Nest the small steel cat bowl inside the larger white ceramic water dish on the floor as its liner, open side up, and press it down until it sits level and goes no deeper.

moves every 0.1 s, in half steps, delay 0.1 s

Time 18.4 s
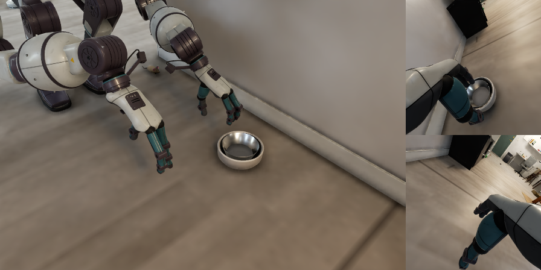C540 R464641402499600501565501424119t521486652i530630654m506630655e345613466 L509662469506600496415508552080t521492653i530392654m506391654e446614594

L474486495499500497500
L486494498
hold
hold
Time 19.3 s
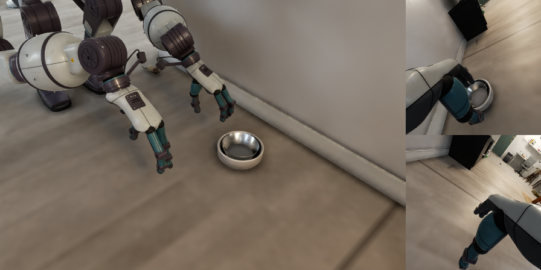C540 R464641402499600501565501424119t521486652i530630654m506630655e345613466 L505660468508600496415509551080t521492653i530392654m506391654e443615594

hold
hold
hold
hold
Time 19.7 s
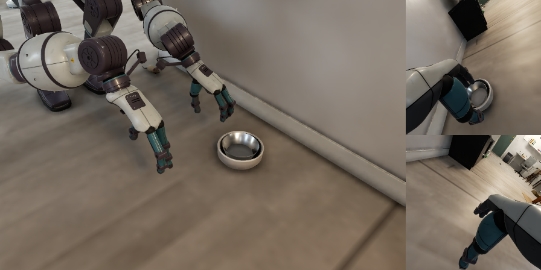C540 R464641402499600501565501424119t521486652i530630654m506630655e345613466 L505660468508600496415509551080t521492653i530392654m506391654e443615594

hold
hold
hold
hold
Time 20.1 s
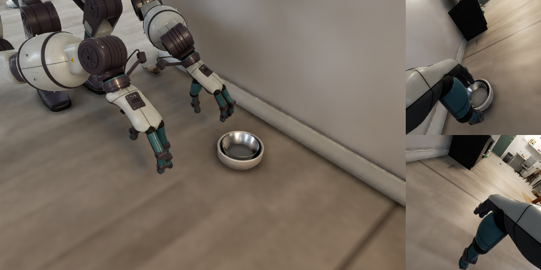C540 R464641402499600501565501424119t521486652i530630654m506630655e345613466 L505660468508600496415509551080t521492653i530392654m506391654e443615594

done
